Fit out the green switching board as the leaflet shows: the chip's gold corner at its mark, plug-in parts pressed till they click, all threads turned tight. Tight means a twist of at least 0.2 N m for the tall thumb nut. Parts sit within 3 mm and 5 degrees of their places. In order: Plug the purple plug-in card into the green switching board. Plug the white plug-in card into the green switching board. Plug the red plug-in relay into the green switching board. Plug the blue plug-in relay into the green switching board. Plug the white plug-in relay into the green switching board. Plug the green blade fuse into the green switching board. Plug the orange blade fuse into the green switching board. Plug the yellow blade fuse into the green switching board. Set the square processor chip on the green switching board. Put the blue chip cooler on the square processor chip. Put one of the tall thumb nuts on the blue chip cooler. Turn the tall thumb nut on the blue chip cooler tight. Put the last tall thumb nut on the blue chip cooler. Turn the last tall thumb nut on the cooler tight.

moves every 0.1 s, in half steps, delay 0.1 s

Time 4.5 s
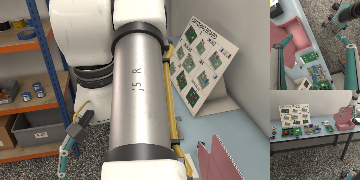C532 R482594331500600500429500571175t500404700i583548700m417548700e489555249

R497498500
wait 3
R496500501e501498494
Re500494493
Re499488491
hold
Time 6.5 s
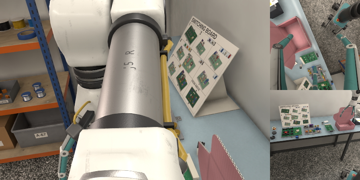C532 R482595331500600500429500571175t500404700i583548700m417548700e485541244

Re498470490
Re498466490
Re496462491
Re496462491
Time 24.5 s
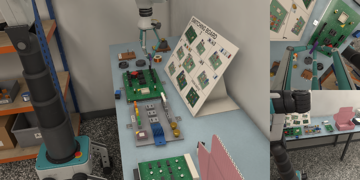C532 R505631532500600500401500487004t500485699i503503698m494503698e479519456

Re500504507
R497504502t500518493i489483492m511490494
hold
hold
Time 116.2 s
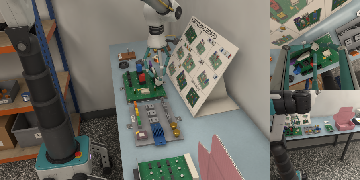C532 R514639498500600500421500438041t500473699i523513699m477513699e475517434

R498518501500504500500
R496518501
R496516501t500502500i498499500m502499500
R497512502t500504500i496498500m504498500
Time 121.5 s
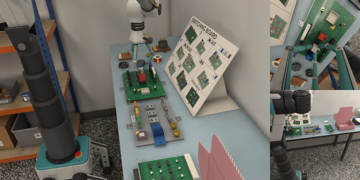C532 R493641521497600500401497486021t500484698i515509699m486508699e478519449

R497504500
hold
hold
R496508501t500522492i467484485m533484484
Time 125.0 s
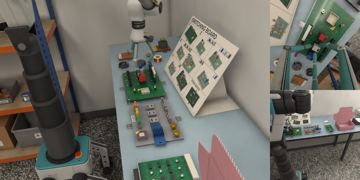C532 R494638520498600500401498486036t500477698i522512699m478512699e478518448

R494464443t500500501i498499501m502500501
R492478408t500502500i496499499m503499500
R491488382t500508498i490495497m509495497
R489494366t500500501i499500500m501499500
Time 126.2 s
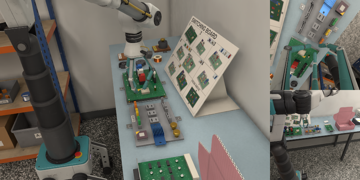C532 R491633460499600500401499486032t500478700i519511700m481511699e453512395

R489500362499502498500
R491508375
R492516394e416534439
R494524429
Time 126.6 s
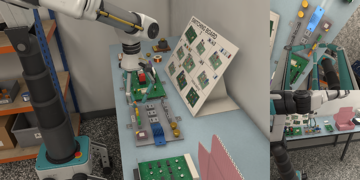C532 R489634440500600500401500487032t500478700i519511700m481511699e442513385

R496530459499500498500
R497528482
R498522497
hold
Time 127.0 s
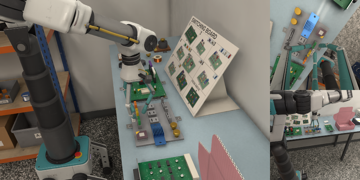C532 R489639433500600500401500487032t500478700i519511700m481511699e435518380

R497504502
R497500502
hold
hold
R497504502
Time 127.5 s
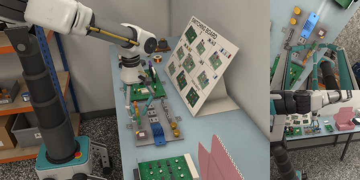C532 R489640433500600500401500487032t500478700i519511700m481511699e436518380

R498510504
R498518504
R498522504
R497524502
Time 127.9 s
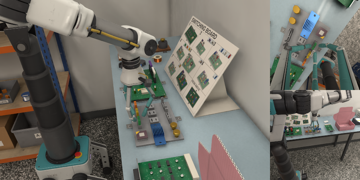C532 R489642433500600500401500487032t500478700i519511700m481511699e436519381

R497520502t500503500i497499500m502499500
R497516502t500505500i495497500m504498500
Rt500505500m504498500
Rt500505500i496497500m504498500
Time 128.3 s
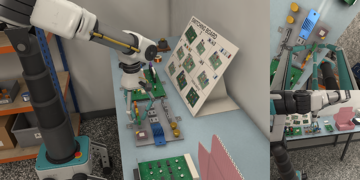C532 R489646433500600500401500487024t500482699i516509700m484510699e438521382

R498500501t500505500i495497500m504498500
Rt500505500m504498500
Rt500505500i495498500m504497500
Rt500499500i500499500m504497500
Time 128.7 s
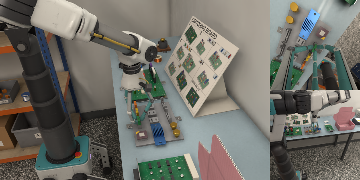C532 R489646433500600500401500487014t500487700i511507700m488507699e438521382

Rt500499500m504497500
Rt500505499i496497499m503498499
Rt500513496i487493495m508495496
Rt500518493i481489491m515490492
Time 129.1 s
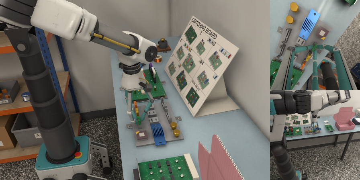C532 R489646433500600500401500487010t500487700i509506700m491506700e438521382

Rt500519492i483486491m517487491
Rt500518493i487486493m515487492
Rt500517494i488486493m514487493
Ri489485493
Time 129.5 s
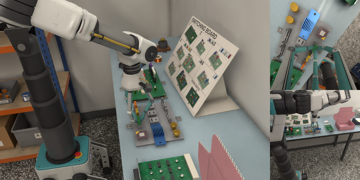C532 R489646433500600500401500487004t500489699i504506698m494506698e438521382

hold
R495496503m512486493
hold
Ri489484493
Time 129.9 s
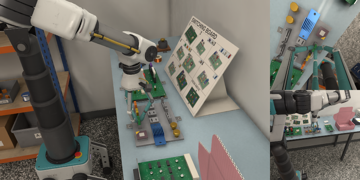C532 R489646433500600500401500487004t500489699i504505698m495505698e438521382

hold
Ri490484494m511486494
hold
hold
R498482501t500519493i491484494m510487494
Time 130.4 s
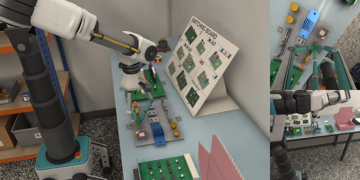C532 R489646433500600500401500487004t500488699i504504698m494504698e438521382

R497466502
R497448507
R495440518t500518493i484489491m516490492
R492440545e504480502
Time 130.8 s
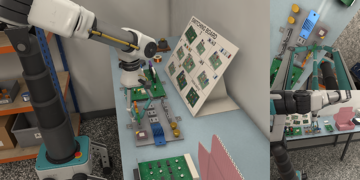C532 R489642433500600500401500487004t500488699i504504698m494504698e436520381

R489448576e527480518
R484462606e548488535
R480476626e568492552
R478486637
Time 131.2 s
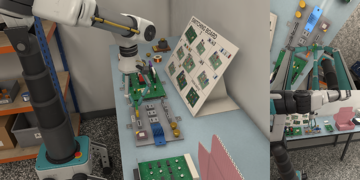C532 R487633446501600500401501487004t500489699i504505698m495505698e443516385

R478494640
R478496640501500502500t500517494i485487492m515488492
R478498640
R478498640
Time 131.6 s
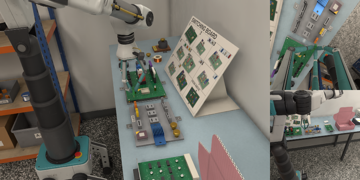C532 R484632468500600500401500487004t500489699i504505698m495505698e457517399

R478498640e569514598
R478498640e565510604
R477498642
R476498641
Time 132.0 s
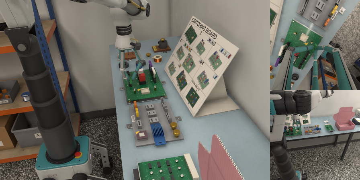C532 R481632488500600500401500486004t500489699i504505698m495505698e466518412

R478498640
R480498639
R477502635e532520619
R480506621e524516608
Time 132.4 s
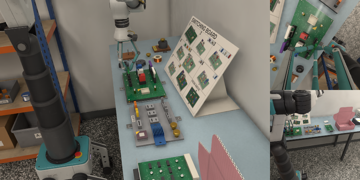C532 R478633511499600500401499486004t500489699i504505698m495505698e474522432

R482514600i486486492m515487492
R488522567
R492526537
R496524515
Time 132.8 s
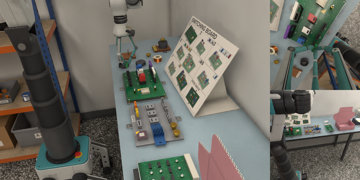C532 R476635530499600500401499487004t500488699i504505698m495505698e478526450

R496520505
R497512502
hold
hold
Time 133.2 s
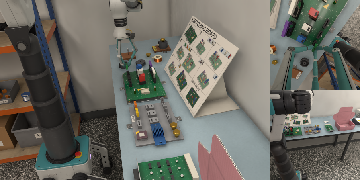C532 R475639531499600500401499487004t500488699i504505698m495505698e478527451

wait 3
R500498500
R501500502
hold
hold
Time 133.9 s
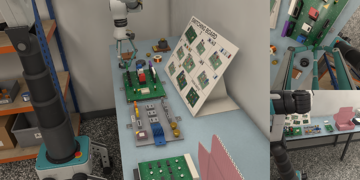C532 R476639531500600500401500487004t500488699i504505698m495505698e478527451

hold
R498500501499502498500
R500502500i487485492m515486491
R500506500500500497500
R498508501
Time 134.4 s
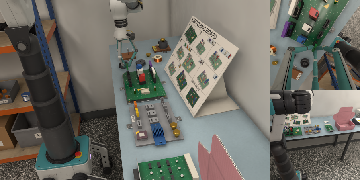C532 R476639531500600500401500487004t500488699i504505698m495505698e478528451

R498508501i484489492m515490492
R498508501
R498508501
R497508502
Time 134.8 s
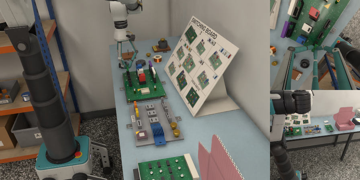C532 R476641531501600500401501487004t500489699i504505698m495505698e478529451

hold
hold
hold
R497506500t500528488i472480483m528481484
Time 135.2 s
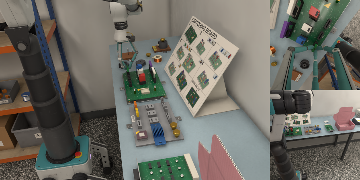C532 R476642531501600500401501487004t500489699i504505698m495505698e478529451

R497512500t500542478i456471468m544472469
R497518500t500544477i454470465m546471466
R498520501
R498522501m546470466
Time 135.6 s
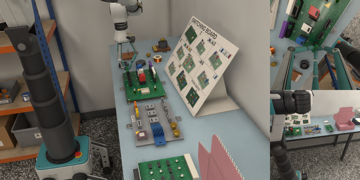C532 R476643531501600500401501487003t500491698i502506697m496506697e477530451

R499522498
R499526498
R499530498
hold
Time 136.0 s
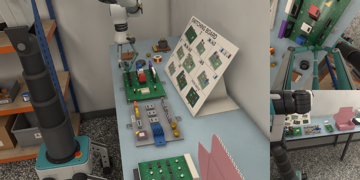C532 R476644531501600501401501487003t500491697i502506697m496506697e477531452

R497522500t500541478
hold
hold
R497510500t500535484i462472474m539473474
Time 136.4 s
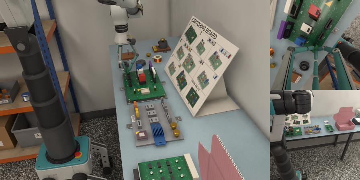C532 R477645531501600501401501487003t500492697i502507697m496507697e477531452

R496502501t500528488i469476480m532477480
R496496501t500525490i473479484m527480484
R494494502t500522492i476481487m524482487
Rt500521492i479483488m522484488
Rt500520493i481484489m520485489
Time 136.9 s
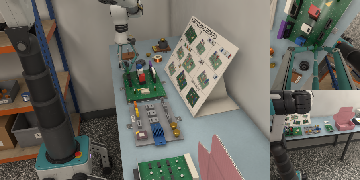C532 R476644531501600500401501487003t500490698i503506698m496506698e477531452

Rt500519493i482485490m519486490
R497496502t500518494i483485491m518486491
Ri483486491m517487491
Ri484486491
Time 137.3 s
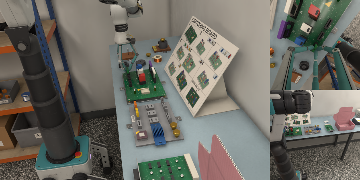C532 R476644531501600500401501487004t500490698i503506698m495506698e477531452

Rt500518494m516488492
Rt500513495i488490494m512491494
R497498502t500505498i496497498m504497498
Rt500499500i501500500m499500500
R497500502t500499500i501500500m499500500
R498498501t500499500i501501500m499501500
R498486501t500498500i502501500m498501500
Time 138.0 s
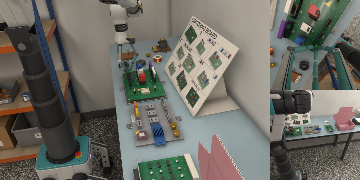C532 R476644531501600500401501487008t500487699i505507698m493507698e477531452

R497470500t500495500i507503500m494503500
R499454496t500490500i512504501m490504501
R501450487t500493500i511503501m491503501
R504456463m494502501
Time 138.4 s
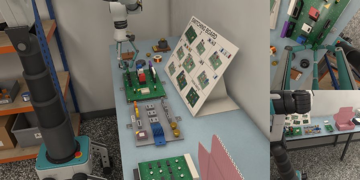C532 R476640530501600500401501487025t500478699i514511699m485510699e478529450

R505466438i503500500e494468439
R510478405m498500500
R514488383i501500500
R515494370498500501500
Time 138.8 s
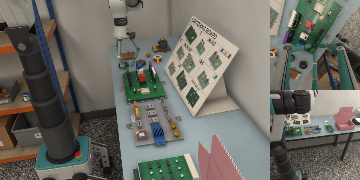C532 R478634519501600500401501487032t500477699i519511699m481511699e477523441

R516496365
R516496365
R516498365e445480382
R517498367
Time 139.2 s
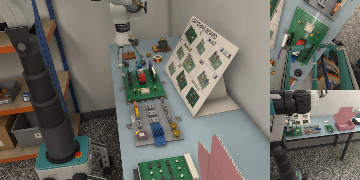C532 R481634497501600500401501487032t500477699i519511699m481511699e470521421

R515498368
R515498368
R515500370
R512506384e433494422
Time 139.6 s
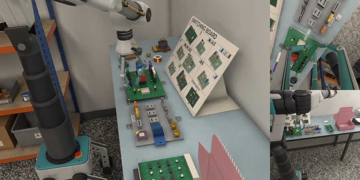C532 R484634474501600500401501487032t500477699i519511699m481511699e460518403

R511510404
R507518437
R504524463
R500524486
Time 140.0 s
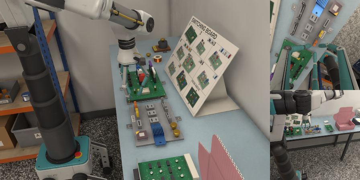C532 R486637458500600500401500487032t500477699i519511699m481511699e450518392

R499518498
R498510501
hold
hold
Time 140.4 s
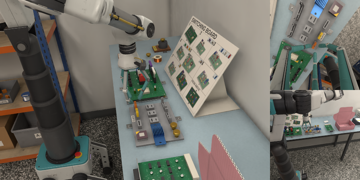C532 R486640458500600500401500487032t500477699i519511699m481511699e450519392

hold
R498504501
R498510501500498500500
R498518501
R497524502
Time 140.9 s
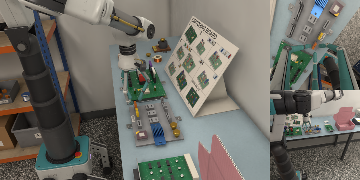C532 R486641458500600500401500486032t500477699i519511699m481511699e450520392

R497524502500498500500
R497522502t500501500i499499500m502499500
R498514501t500504500i497498500m504498500
R498510501
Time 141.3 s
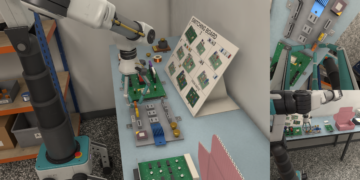C532 R486645458500600500401500485030t500478699i518511699m482511699e451522393

Rt500504500i497498500m504498500
Rt500504500i497498500m504498500
Ri497498500m504498500
Rt500504500i497498500m504498500
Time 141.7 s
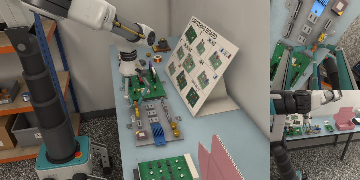C532 R486646458500600500401500485018t500484699i514508699m488508699e451522394

Rt500504500i497498500m503498500
Ri497498500m503498500
Rt500499500i496498500m499500500
Ri496498500m499500500
